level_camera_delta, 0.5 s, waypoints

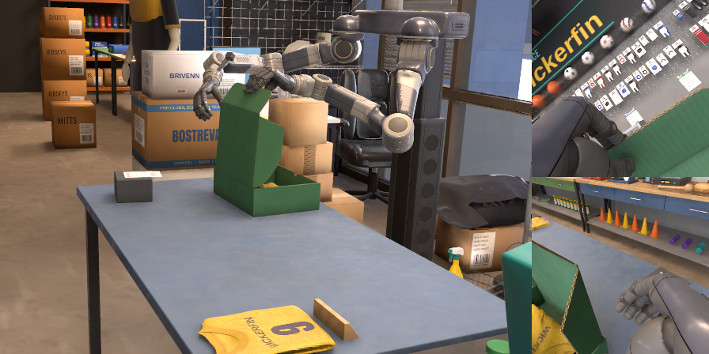R -153 331 2268, 43 79 -44, -69 -3 -73, 50, tips 15 14 125, 21 80 125, 4 79 125, -13 80 122, -28 81 109. L -43 232 2082, -78 51 -35, 47 86 21, 0, tips 15 -35 124, 22 -51 126, 5 -50 124, -13 -49 122, -27 -54 109. Base. Camera 1385, 1 23 97, 100 -3 0

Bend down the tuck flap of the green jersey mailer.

R499500500500500500501t500500500i500500500m500500500r500500500l500500500 L507513502494500514499t502482494i498511496m500501499r501504499l500502499 B500500500
